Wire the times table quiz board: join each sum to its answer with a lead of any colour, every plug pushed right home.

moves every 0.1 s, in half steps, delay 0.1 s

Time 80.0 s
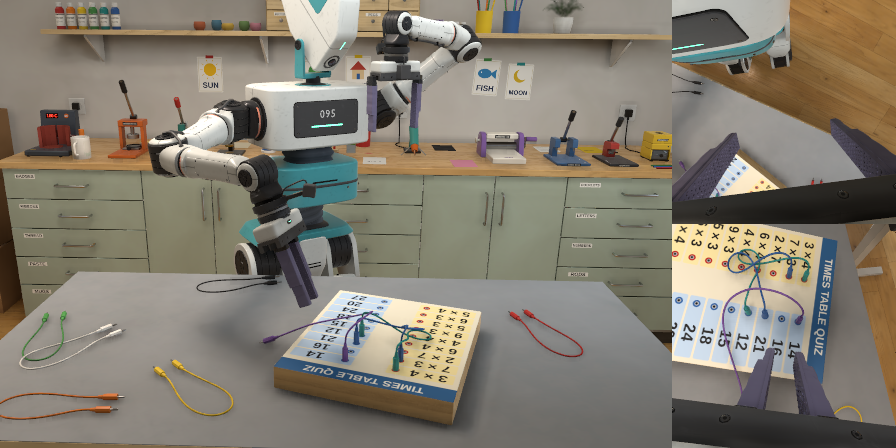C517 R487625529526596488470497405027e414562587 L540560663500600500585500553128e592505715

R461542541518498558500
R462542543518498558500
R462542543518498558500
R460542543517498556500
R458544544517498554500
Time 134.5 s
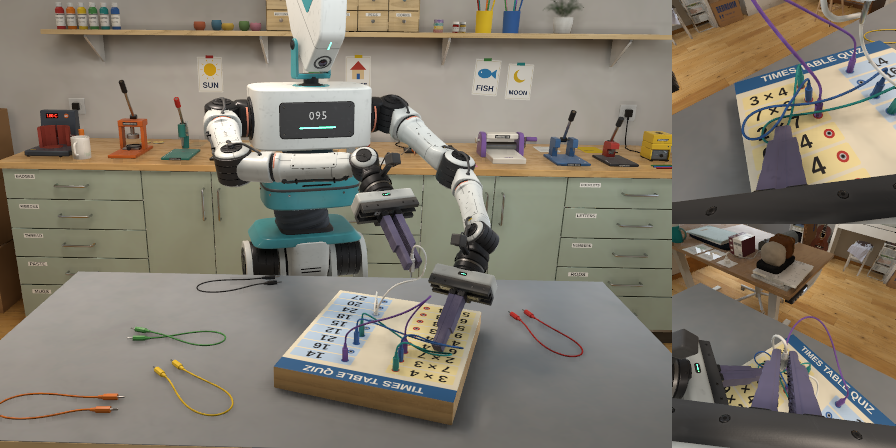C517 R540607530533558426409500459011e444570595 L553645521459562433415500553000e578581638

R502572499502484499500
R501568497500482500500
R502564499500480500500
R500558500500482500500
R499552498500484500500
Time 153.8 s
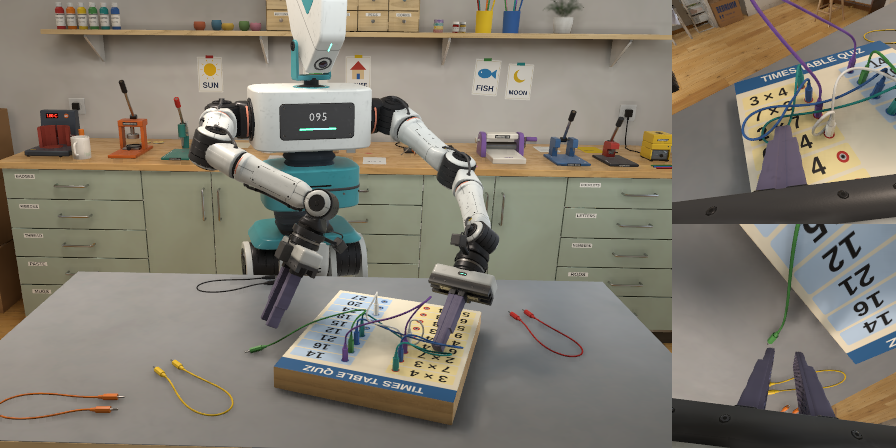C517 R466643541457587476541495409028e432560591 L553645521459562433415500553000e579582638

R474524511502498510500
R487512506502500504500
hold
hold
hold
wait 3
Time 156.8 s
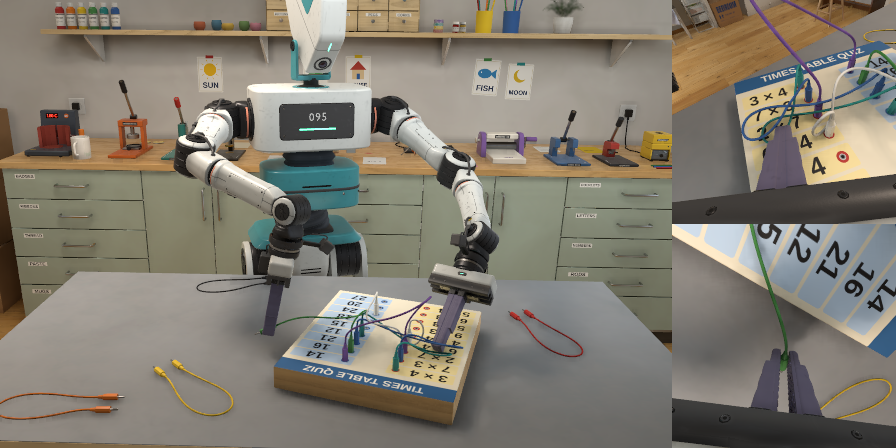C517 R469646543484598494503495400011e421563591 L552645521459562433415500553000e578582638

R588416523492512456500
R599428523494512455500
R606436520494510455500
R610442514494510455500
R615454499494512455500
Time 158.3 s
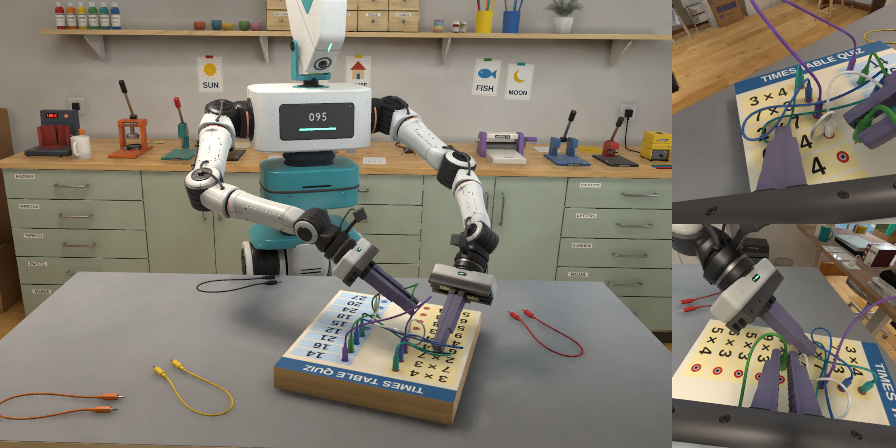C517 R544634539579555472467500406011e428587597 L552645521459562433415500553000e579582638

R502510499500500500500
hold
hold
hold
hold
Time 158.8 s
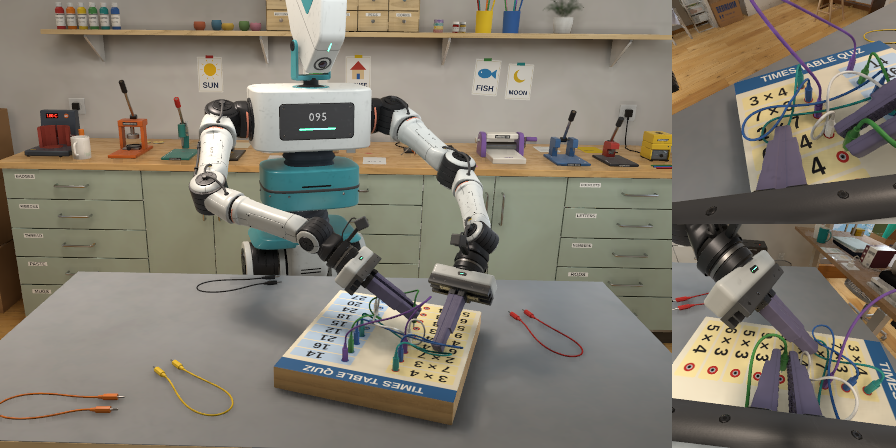C517 R544636538579555472467500406011e429587597 L553645521459562433415500553000e579582638

R499506498
R497512499
R500516500
R500516500
R500518500
R500520500
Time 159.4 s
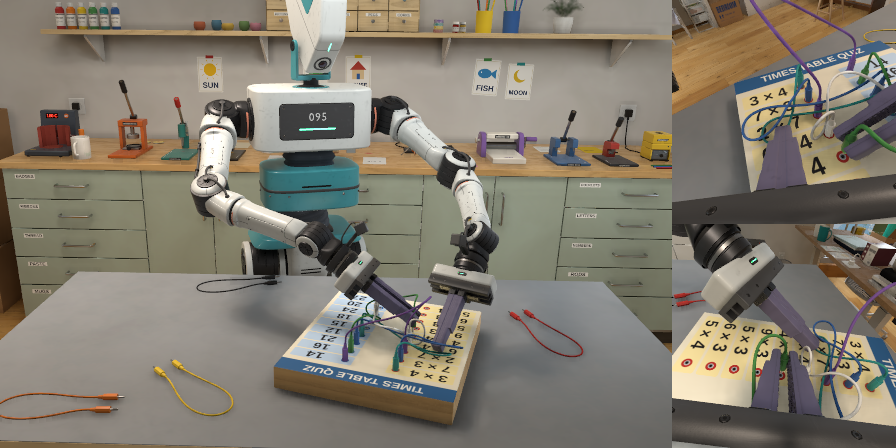C517 R544639538579555472467500406011e430589598 L552645521459562433415500553000e579582638

R500520500
R499516498
hold
hold
hold
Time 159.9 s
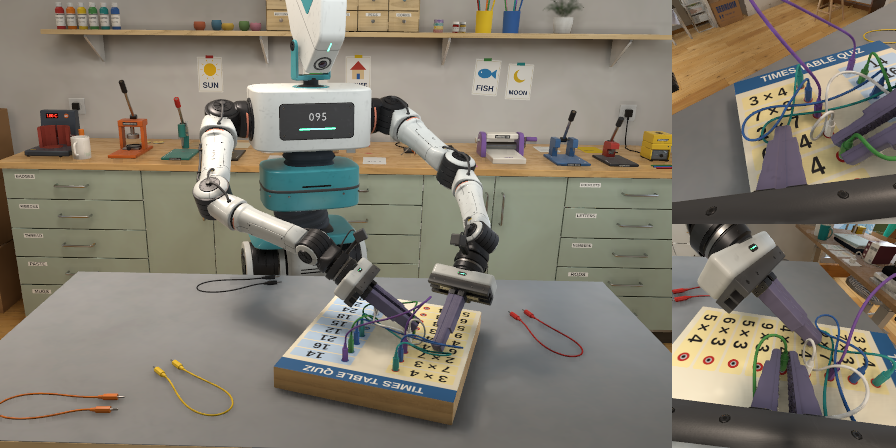C517 R544642538579554472467500406011e431591599 L552645521459562433415500553000e578582638

R497516499
R497526499
R496534500
R496540500
R494536501
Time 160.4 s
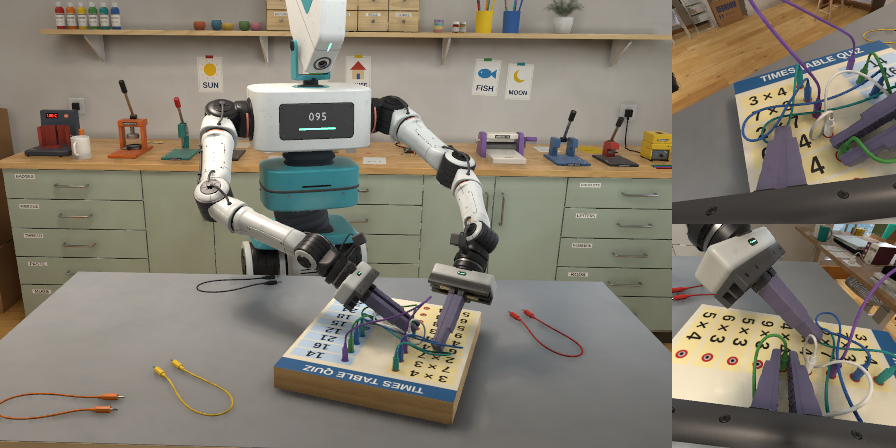C517 R544644538580553472467500406011e431592600 L552645522459562433415500553000e578582638

hold
hold
R496526500
R497518499
R498508501
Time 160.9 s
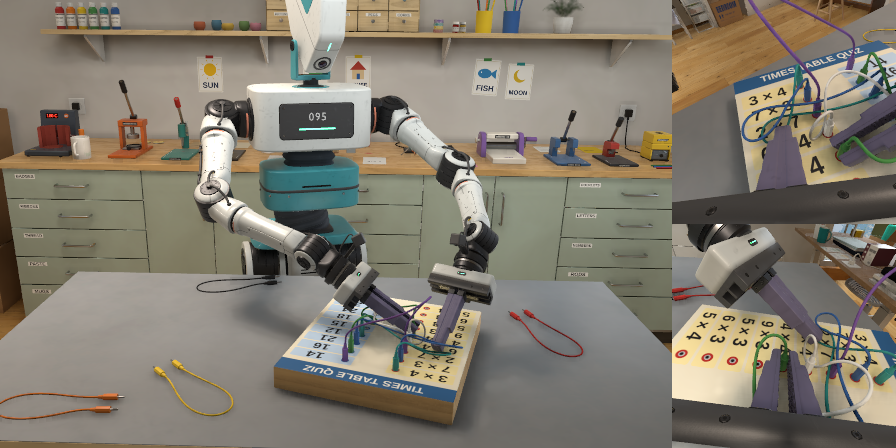C517 R544644538580553472467500406011e431592600 L552645521459562433415500553000e578582638

R500500500
R500498500
hold
hold
R500496500500500500510
hold
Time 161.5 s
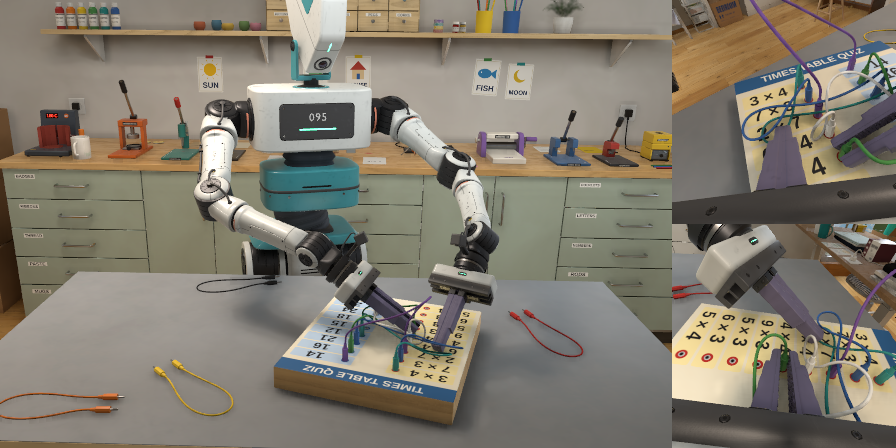C517 R544644538579555472467500406011e431591600 L553645521459562433415500553000e579582638

hold
R497500499
hold
hold
hold
R493494503 L499494503
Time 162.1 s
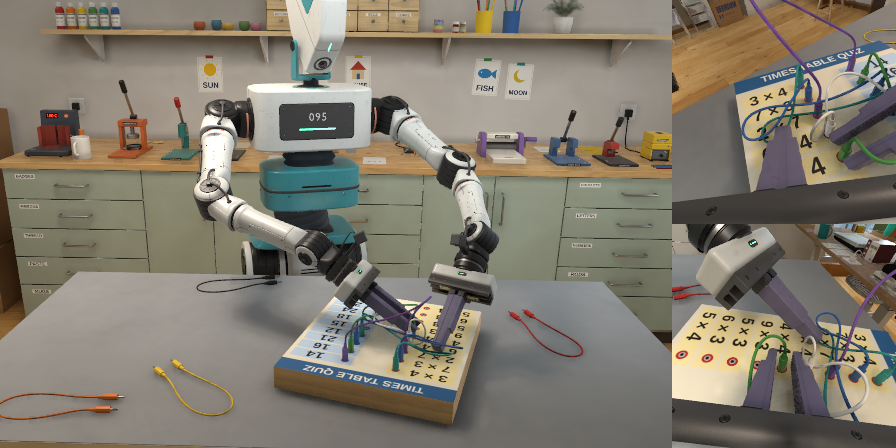C517 R544643538579555472467500406021e431591599 L552645521459562433415500553000e578582638

R483484507 L497482508
R471466508e456474488 L492460512
R460450513500500500507 L490444517
R449434518502500504500 L491432524499502498500
R440430522505502507500 L496424530500504496500
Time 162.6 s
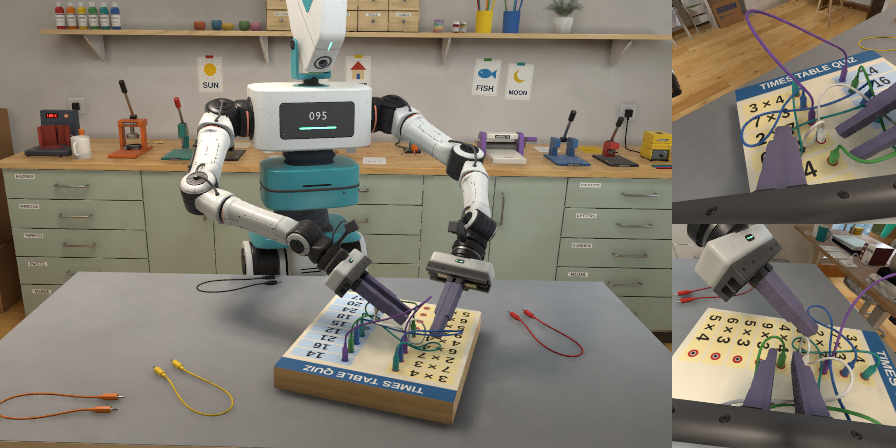C517 R538636540579554472466500406021e421586597 L551637524459562433415500553000e586576641

R424436526505504507500 L502410536504508489500
R406456529506506508500 L509400542507514482500
R392480527507508512500 L513392546508520473500
R382502520507508512500 L518394551509522470500e518414516
R380520504507508512500 L522408560511524469500e514418522
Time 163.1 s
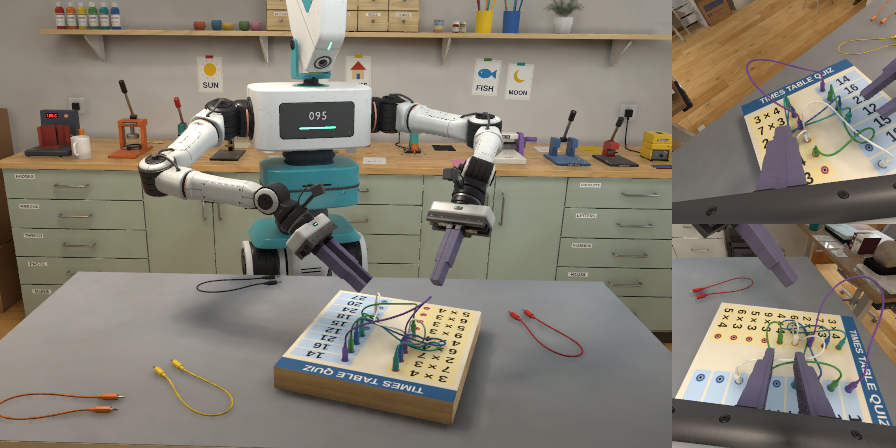C517 R515623547573562470461501408028e398576599 L553612534462570439421510561000e597556647

R381532486507508512500 L525426574513528468500e516438528
R384538469507508512500 L531454591513528468500e524454542
R390538458507508510500 L539478605513528470500
R392538451507508512500 L542496613516530471500
R392536446506508513500 L540500613517532473500
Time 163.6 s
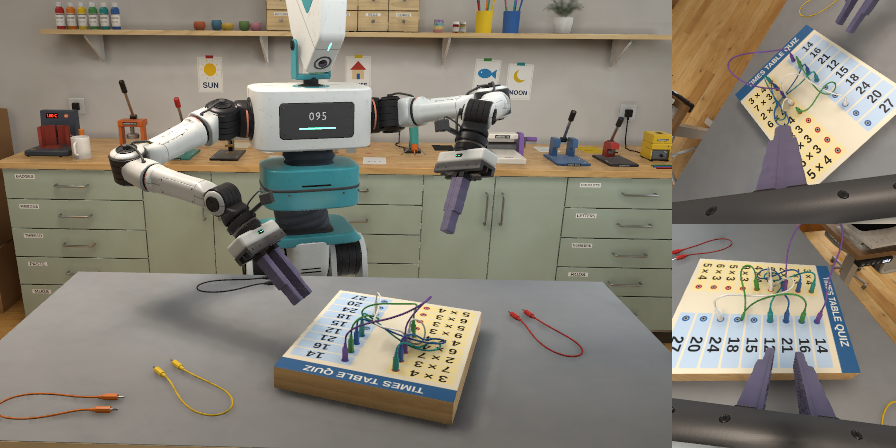C517 R480632541562572469453503412028e378573608 L562595560474586457446524581000e606539661

R391538444505510511500 L541508615516532476500
R391538444505510511500 L541514615517532478500
R391536444503510512500 L540522613518532477500
R394536445503510512500e500498500 L540528613519532479500
R403536450504508509500e507500495 L540530613520534481500
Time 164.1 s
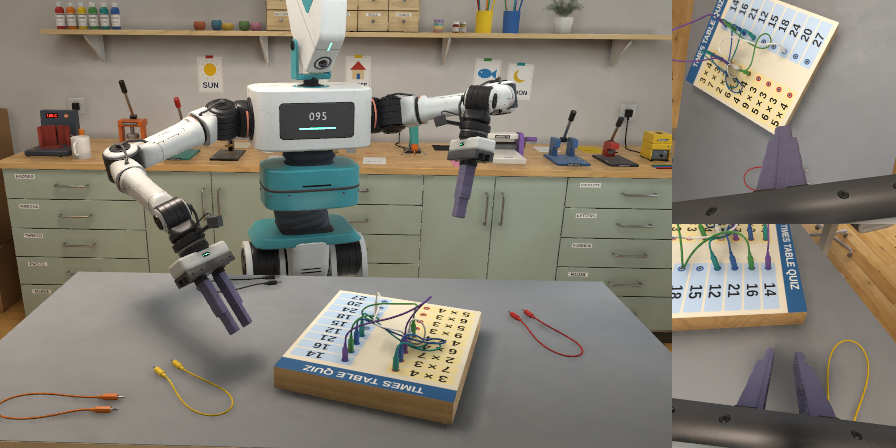C517 R449642526552579467445501416028e375573611 L573598591486596475477521595000e613540678

R416530456503506507500 L540530613523534482500
R439522470 L539532612523532482500
R463512481499502503500 L540532609522532484500e512514558
R485506491 L538528603517526488500e508518560
R497500497 L532524591514520492500e507520562
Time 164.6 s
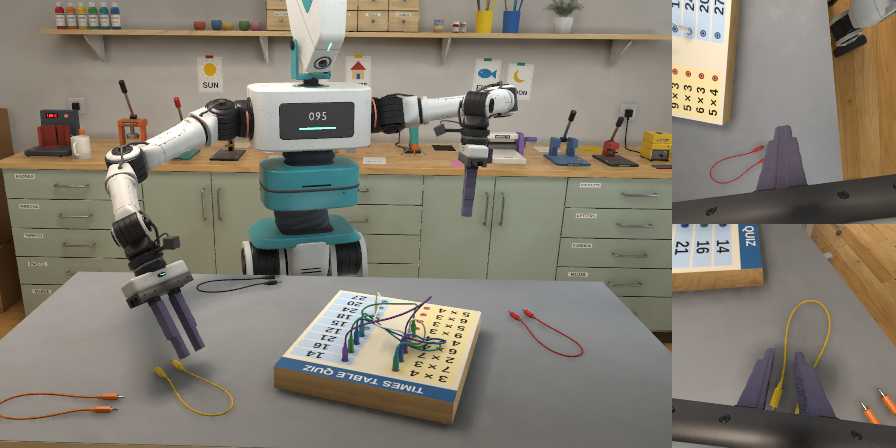C517 R432648518547582467442501418028e378575609 L585607621497600495508505599000e617544695

L523520564509512496500
L513510536
L505504517
L502502506
hold
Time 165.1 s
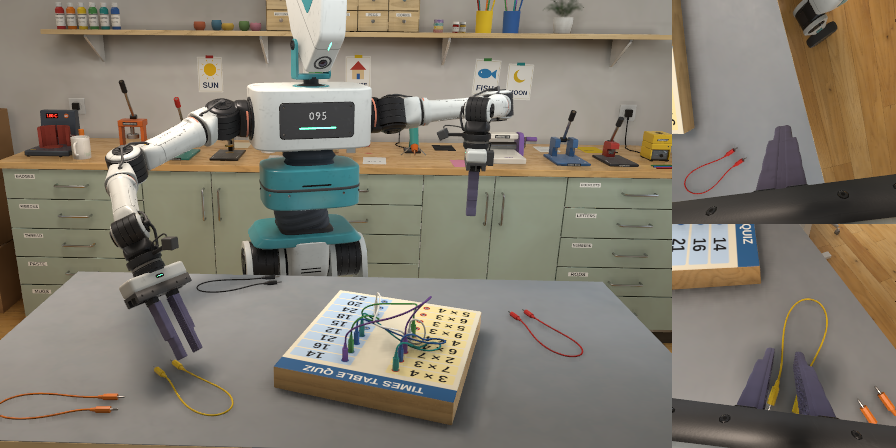C517 R432648518547582467442500418028e378574609 L589610633500600499515501599000e618548703

L500500500502500499500
hold
R504502498
R518516490500492500500
R531532480500484500500
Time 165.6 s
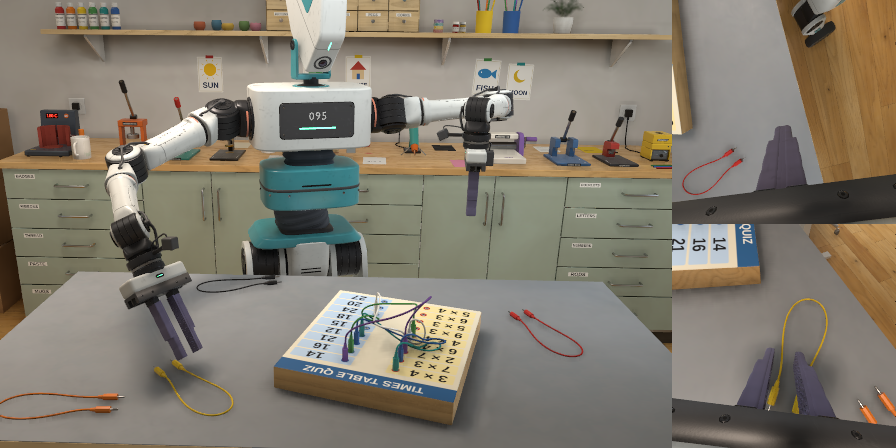C517 R433648517547582467443500418028e380575608 L589610634500600500516500599000e618547703

R530542483500486500500
R518542490500492500500
R506534498
R502524499
R499512498
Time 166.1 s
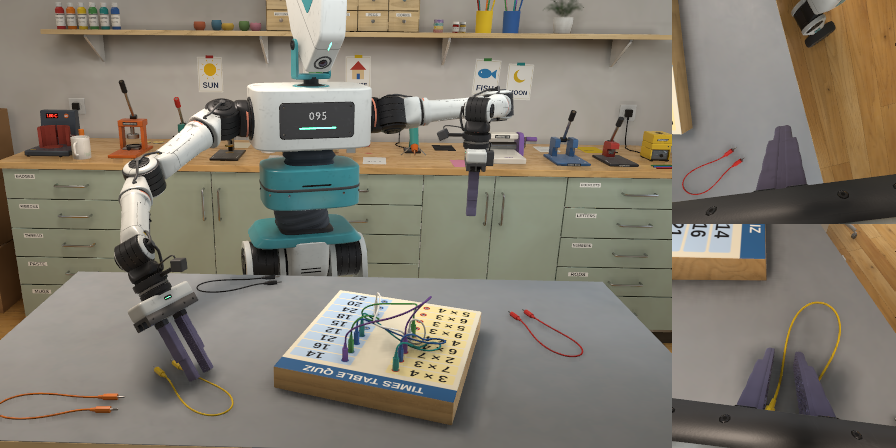C517 R438658514550582472451501413028e390581604 L589610634500600500515500599000e618547703

hold
hold
R500506500501500502472
hold
R500506500500500500500
hold
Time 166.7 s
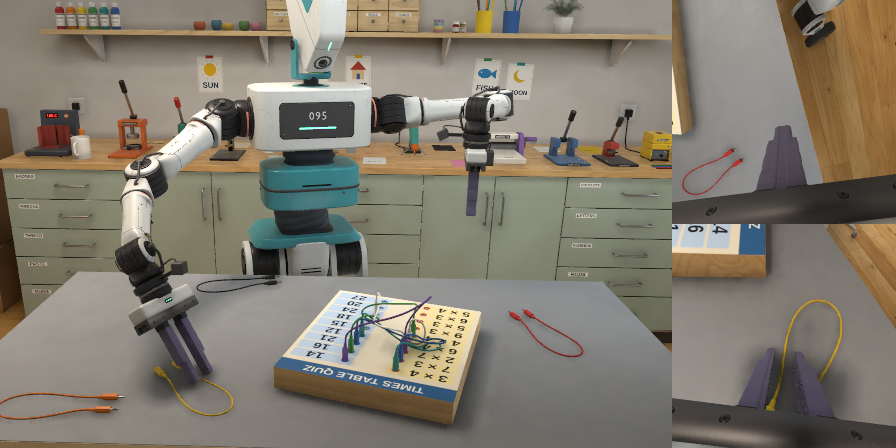C517 R438658514550582472451500413016e390581604 L589610634500600500515500599000e618547703

hold
hold
R501490508501504502500
R504474520503508503500
R507458541506514504500
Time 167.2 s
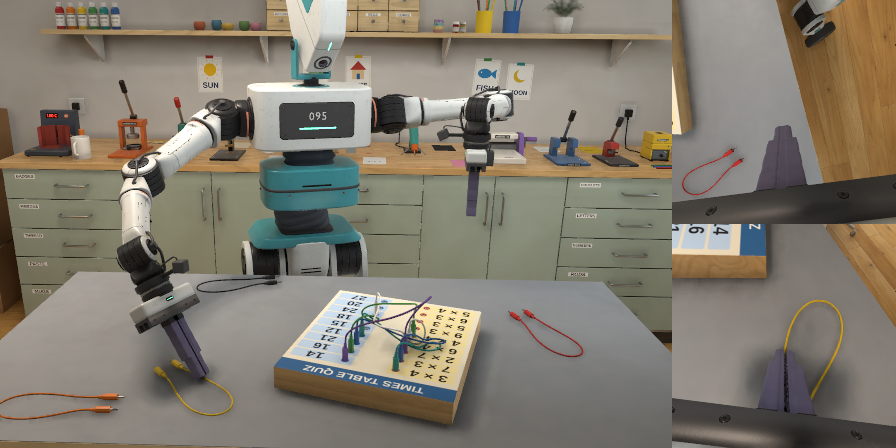C517 R438656516548583471448500415002e386579605 L589610633500600500515500599000e618547703

R510454563511522506500
R513468586515530509500 L500500500
R519484605517536510500
R521494615515540509500
R520498618513542510500
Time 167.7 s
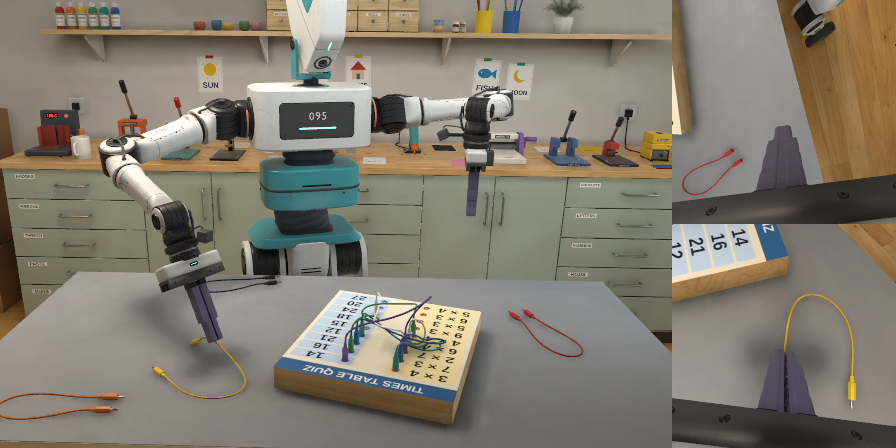C517 R442649540532590469425503434002e371569614 L589610633500600500515500599000e618547703

R519506616513542510500
R520514611511540510500
R517526595508534508500
R513540575504528505500
R508542549503518503500
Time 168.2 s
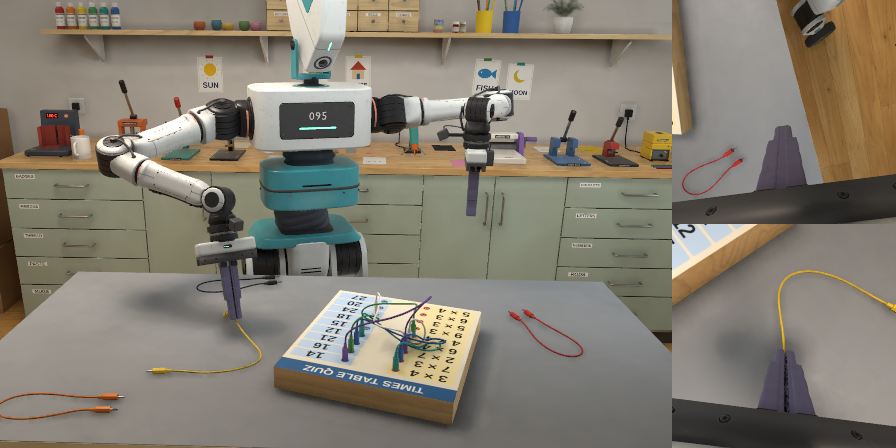C517 R447654568513594467407500463002e370572616 L589610633500600500515500599000e618547703

R505534526
R502518510503502501500
R501506502
R500500500500500500500
hold
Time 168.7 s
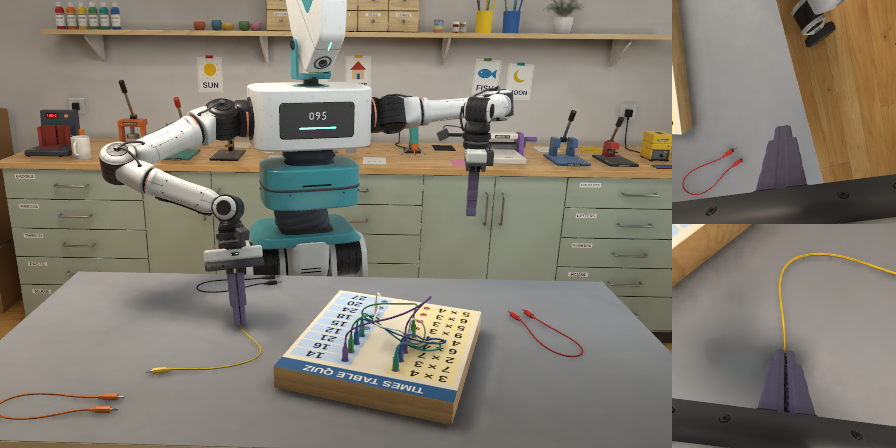C517 R447659571511594468406500467002e371574615 L589610633500600500516500599000e618547703

hold
R500500500500500500526
hold
hold
hold
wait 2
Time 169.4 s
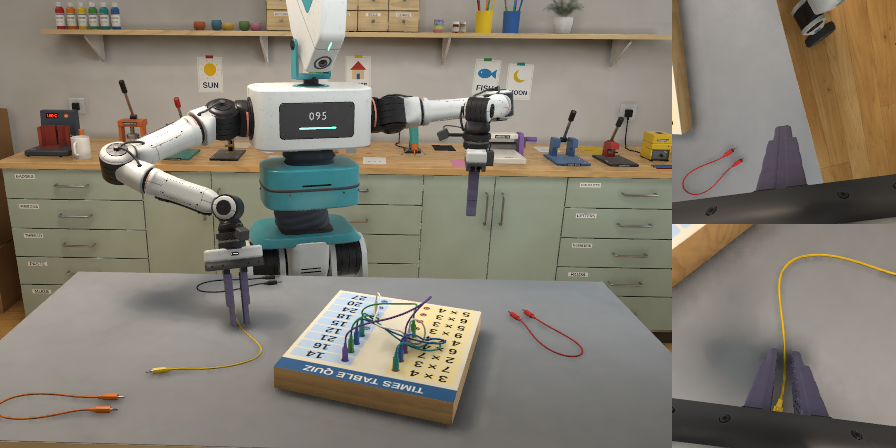C517 R447658571511594468406500466028e371574615 L589610633500600500515500599000e618547703

hold
hold
R500492500
R500480500502500499500
R499470507509502501500
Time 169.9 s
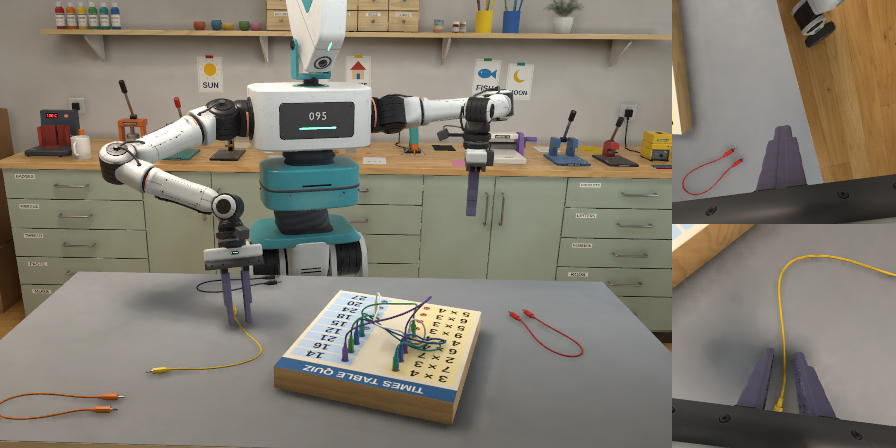C517 R447656571512594468406500466028e371573615 L589610633500600500515500599000e618547703

R496466515519506503500e502478490
R491472525533508505500e512478482
R490480533544512507500e522486475
R492486532551514508500
R493490529552514510500
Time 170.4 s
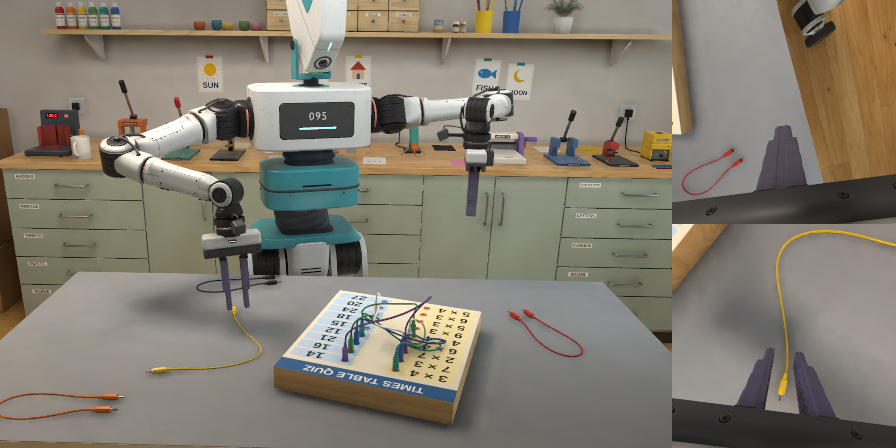C517 R445650578505600500403505476028e375569610 L589610633500600500515500599000e618548703

R494494531552512510500
R492494532550512511500
R491494534549512514500
R491494534545512513500
R493494529533508510500
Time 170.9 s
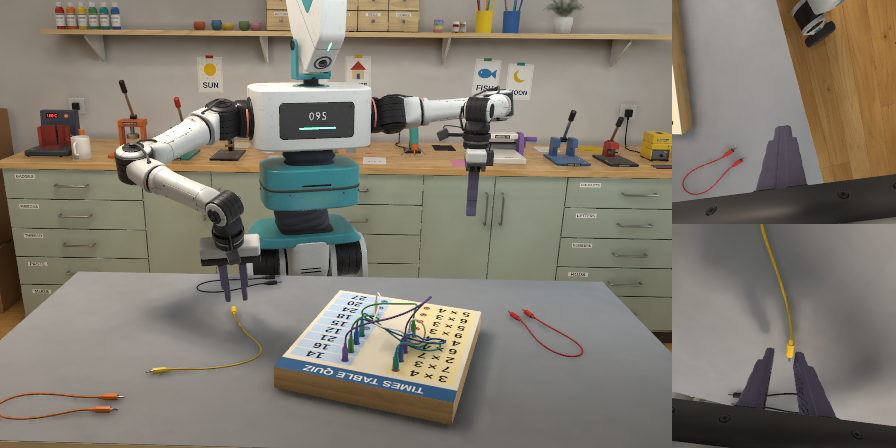C517 R444648586498591542401503489028e385571603 L589610633500600500515500599000e618547703

R495496519521504508500
R498498510511502504500
hold
hold
hold
R494522501500488500500
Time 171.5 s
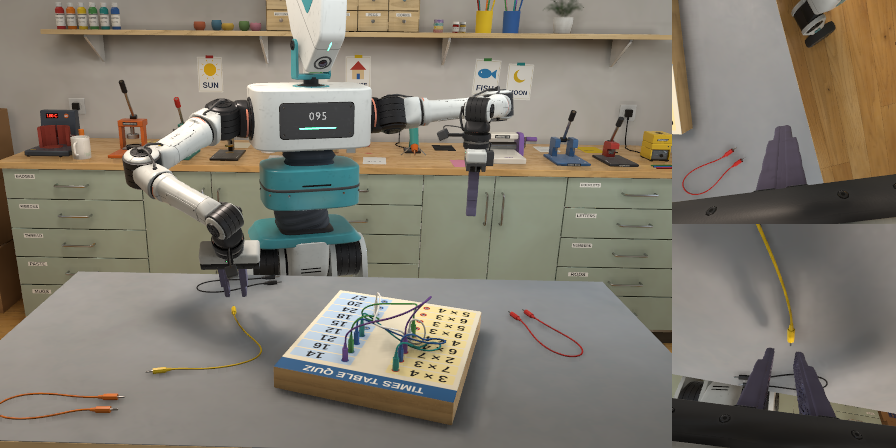C517 R443647590496584555400500493028e390573601 L589610633500600500516500599000e618547703

R487544499500476500500
R489548500498480501500
R497540499498490501500
R499530498
R498522501
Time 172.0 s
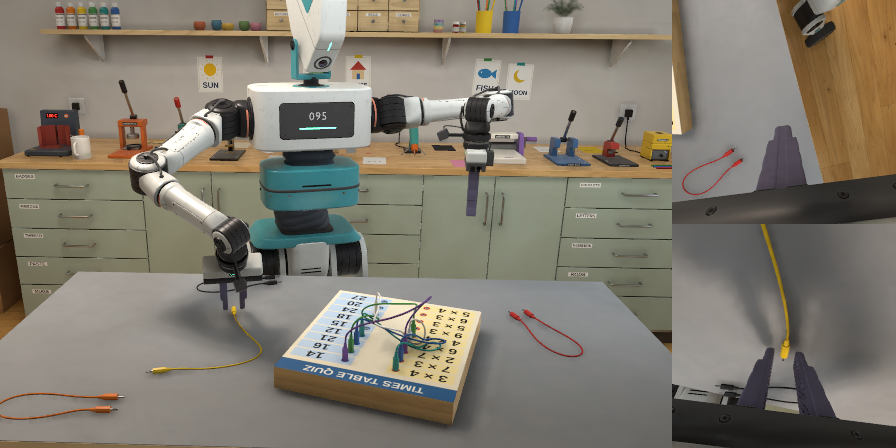C517 R441656590489584553402500480028e394577600 L589610633500600500515500599000e618547703

R500510500
R500506500500500500472
hold
hold
hold
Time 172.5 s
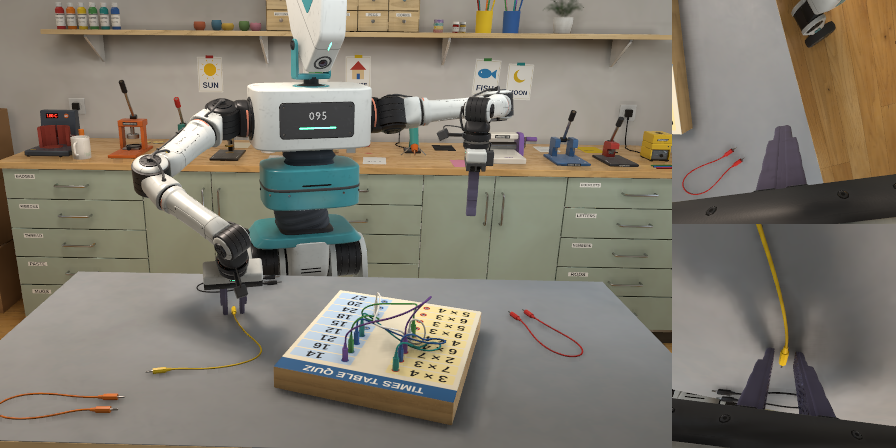C517 R441658590489584554402500479019e395578600 L589610634500600500516500599000e618547703

hold
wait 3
R506490504498500496500
R518472507496496491500
R538450512491490478500
R558440519486486467500
